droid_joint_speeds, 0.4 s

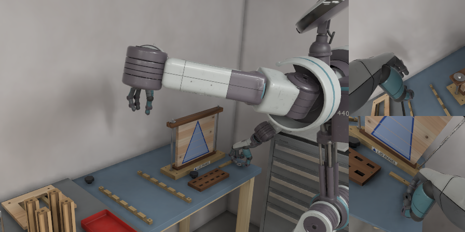R joints 57 65 -94 123 8 -59 88, 482 -252 10, 0 0 -100, 100 -2 0, 12, tips 24 35 134, 26 79 136, 9 55 82. L joints 121 57 -115 112 64 -58 64, 702 247 382, 1 0 -100, -100 2 -1, 54, tips 21 -21 153, 30 -95 155, 5 -95 154. Torso joints 556. Base. Camera -468 1262 894, 65 -68 -33, -72 -70 3

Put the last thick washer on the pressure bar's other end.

[0.02, 0.02, 0.02, 0.04, 0.04, -0.02, -0.03, 1.00, 0.000, 0.000, 0.000, 0.000, 0.000, 0.000, 0.000, 0.000, 0.000, 0.00, 0.00, 0.00, 0.00, 0.00, 0.00, 0.00, 0.54, 0.000, 0.000, 0.000, 0.000, 0.000, 0.000, 0.000, 0.000, 0.000, 0.000, 0.000, 0.000, 0.000]
